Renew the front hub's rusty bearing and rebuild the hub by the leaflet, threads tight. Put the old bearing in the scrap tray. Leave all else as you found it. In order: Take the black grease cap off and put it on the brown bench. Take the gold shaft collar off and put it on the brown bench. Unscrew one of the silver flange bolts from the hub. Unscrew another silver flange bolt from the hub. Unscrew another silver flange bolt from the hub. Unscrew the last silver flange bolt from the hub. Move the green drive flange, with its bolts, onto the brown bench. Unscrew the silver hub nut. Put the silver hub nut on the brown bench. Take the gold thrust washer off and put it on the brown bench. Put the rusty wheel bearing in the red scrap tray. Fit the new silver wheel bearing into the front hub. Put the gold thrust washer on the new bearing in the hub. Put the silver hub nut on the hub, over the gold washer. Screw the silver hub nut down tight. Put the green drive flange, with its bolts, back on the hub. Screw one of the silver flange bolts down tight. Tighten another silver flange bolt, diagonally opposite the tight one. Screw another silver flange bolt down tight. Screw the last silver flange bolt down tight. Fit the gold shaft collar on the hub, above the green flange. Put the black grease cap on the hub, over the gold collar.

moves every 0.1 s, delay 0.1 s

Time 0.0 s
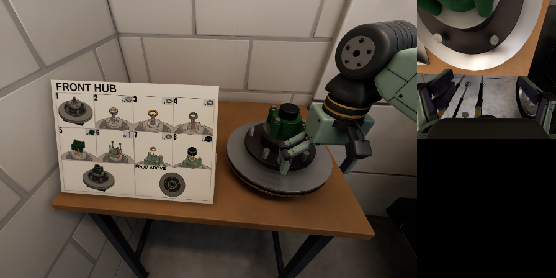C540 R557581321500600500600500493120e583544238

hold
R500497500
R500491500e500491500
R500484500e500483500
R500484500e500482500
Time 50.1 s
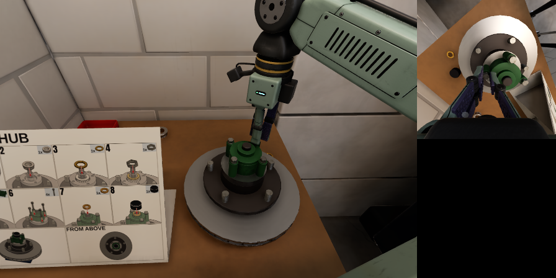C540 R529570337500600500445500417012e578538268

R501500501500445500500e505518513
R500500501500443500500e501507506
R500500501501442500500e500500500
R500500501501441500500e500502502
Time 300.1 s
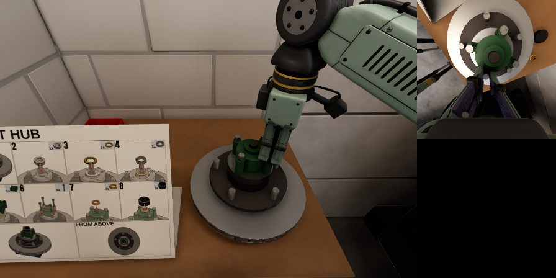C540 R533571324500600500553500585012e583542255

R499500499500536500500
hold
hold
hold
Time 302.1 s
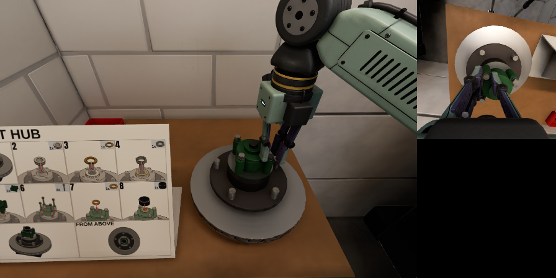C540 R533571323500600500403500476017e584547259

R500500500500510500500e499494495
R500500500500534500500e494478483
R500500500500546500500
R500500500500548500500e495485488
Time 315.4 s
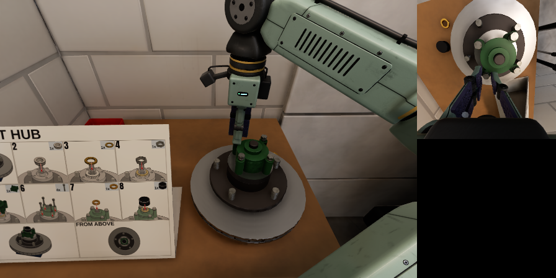C540 R518570339500600500488500401019e576541277

R500500500500447500500e499500501
R500500500500448499500e499500501
R500500500500448500500e500501501
R500500500500449500500e500498499
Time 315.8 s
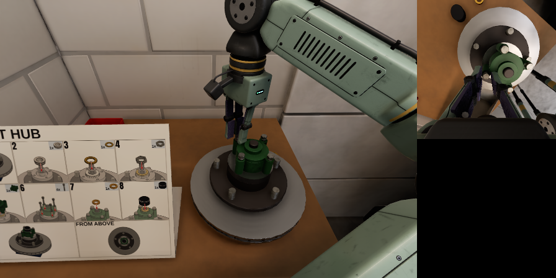C540 R518570339500600500560500420019e577544280

R500500500500447500500e500498499
R500500500500448500500e500500500
R500500500500448500500e500500500
R500500500500448500500e500500500
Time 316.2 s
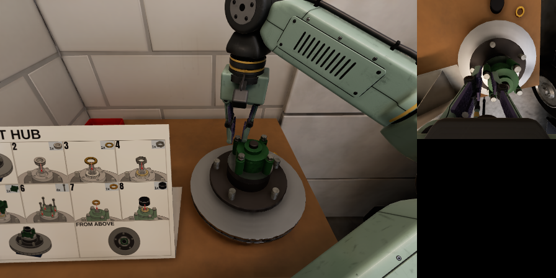C540 R518570339500600500599500483019e577544280

R500500500500448500500e500500500
R500500500500450500488e500503502
R500500500500463500500e500503503
R500500500500481500500e500497498
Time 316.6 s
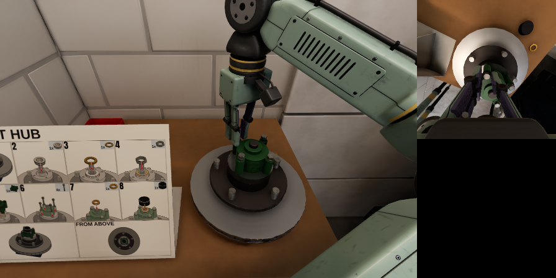C540 R518570339500600500585500553017e577544280

R499500500500512500500
R499500500500539500500e495476482
R499500500500552500500
R499500500500555500500e496486489
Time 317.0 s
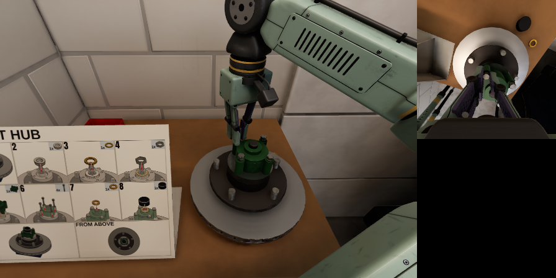C540 R518570339500600500596500529012e576540277

R499500500500555500500e499496497
R499500500500555500500e500500500
R499500500500555500500e501502501
R499500500500556500500e501503502
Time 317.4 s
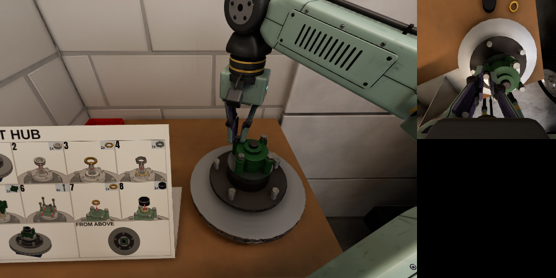C540 R518570339500600500588500453012e575536274

R499500500500555500500e500500500
R499500500500555500500e500499499
R499500500500555500500e499498498
R499500500500554500500e499497498
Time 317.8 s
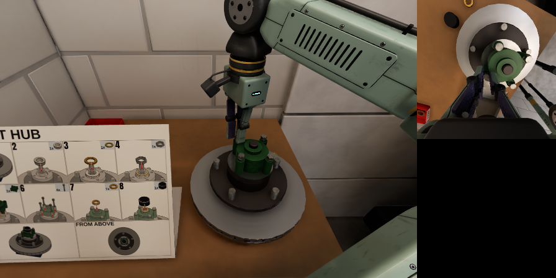C540 R518570339500600500527500404012e575536274

R500500500500555500500e499498498
R500500500500550500500e499497498
R500500500500533500500
hold
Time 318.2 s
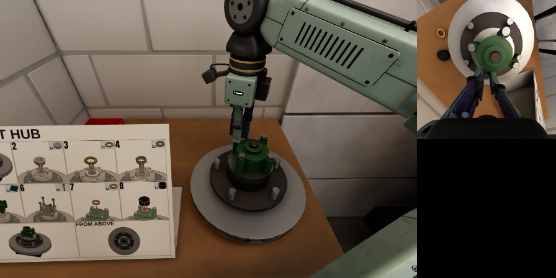C540 R518570339500600500455500411012e574535273

hold
hold
R500500500500478500510
R500500500500455500507
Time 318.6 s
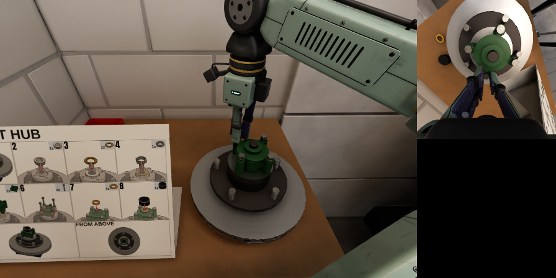C540 R518570339500600500454500411012e574534273

R500500500500445500500
R500500500500444500500e504520515
R500500500500444500500e501509507
R500500500500444500500e500502502
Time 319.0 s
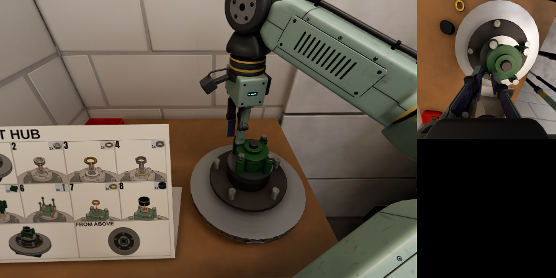C540 R518570339500600500531500405019e577544280

R500500500500445500500e500498499
R500500500500444500500e499496498
R500500500500444500500e500499499
R500500500500444500500e500500500
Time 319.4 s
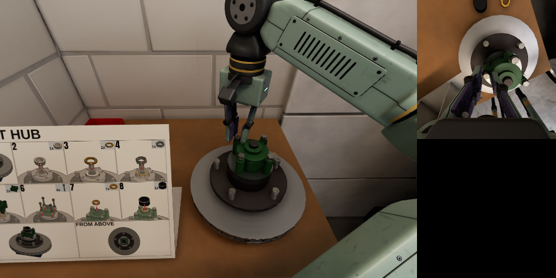C540 R518570339500600500589500455019e577544280

R500500500500444500500e500498499
R500500500500444500500e500502502
R500500500500445500500e500504503
R500501501501446500488e500499499
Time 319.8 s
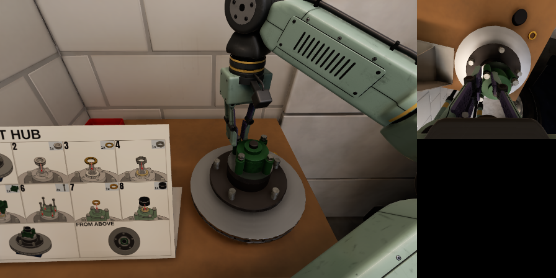C540 R518570339500600500594500534019e577544280

R500500500501462500500e500497498
R500500499500480500500
R499500499499513500500
R499500499500541500500e495478484
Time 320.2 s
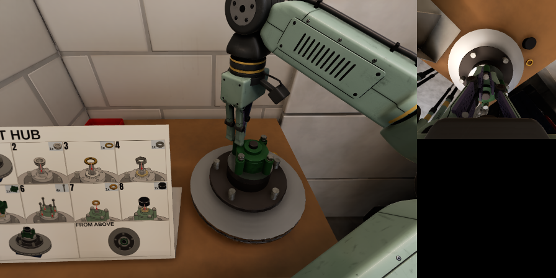C540 R518571339500600500570500571012e577545280

R499500499500556500500
R499500499500559500500e494481486
R499500499500559500500e498495497
R499500499500559501500e500501501
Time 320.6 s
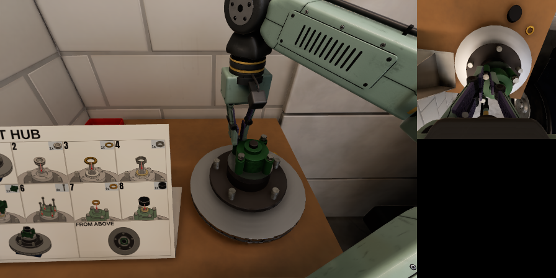C540 R518570339500600500600500501012e575536274

R498500500500558501500e500499500
R498500500500558501500e499498499
R499500500500559501500e500500500
R499500500500559501500e500501501
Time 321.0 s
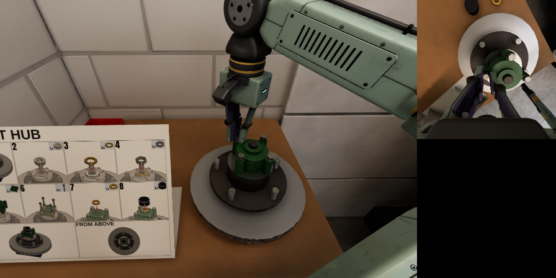C540 R518571339500600500568500427012e575536274

R499500500500558500500e499498499
R499500501500559500500e499498499
R499500501500558500500e500500500
R499499501500554500500e500499499
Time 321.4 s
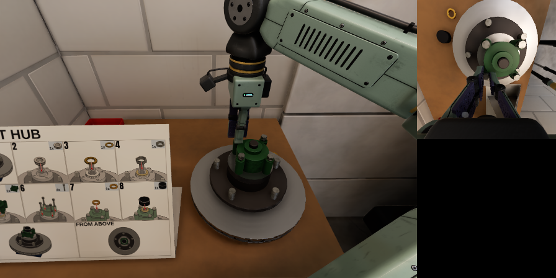C540 R518571339500600500490500400012e575535273

R500499501500534500500
R500499501500514500500
hold
hold
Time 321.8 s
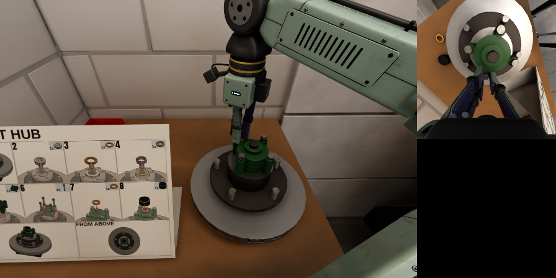C540 R518571339500600499451500413012e574534273

R500499501501478500510
R500499500501456500507
R500500500500445500500
R500501500499445500500e503518515
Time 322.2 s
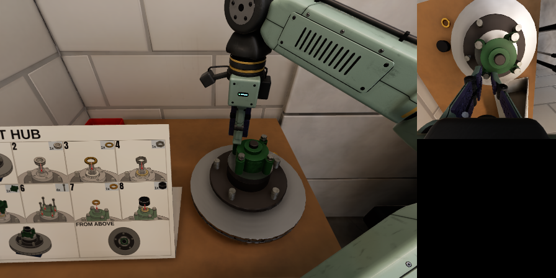C540 R518570339500600501490501401019e576539276

R500501500500444500500e500504504
R500500500500444500500e500503503
R500500500500444500500e500503503
R500500500500445500500e500500500
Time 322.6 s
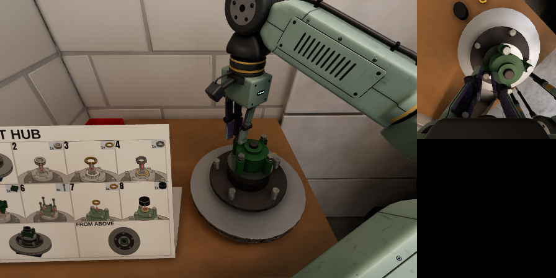C540 R518570339500600500565500424019e577545280

R500500500500444500500e500499500
R500500500500445500500e500500500
R500500500500444500500e499498499
R500500500500444500500e499497498
